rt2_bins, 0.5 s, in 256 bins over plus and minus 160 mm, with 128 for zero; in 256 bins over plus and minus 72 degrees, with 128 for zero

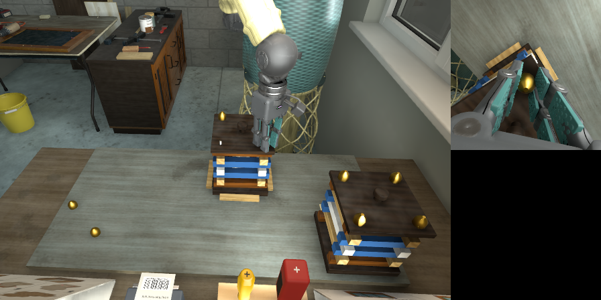R 687 -105 1044, 0 0 -100, 70 -72 0, 21. Base. Camera 1261 -151 1514, -74 -8 -67, -11 99 0

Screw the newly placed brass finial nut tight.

0 128 128 128 129 128 47 255 128 128 128
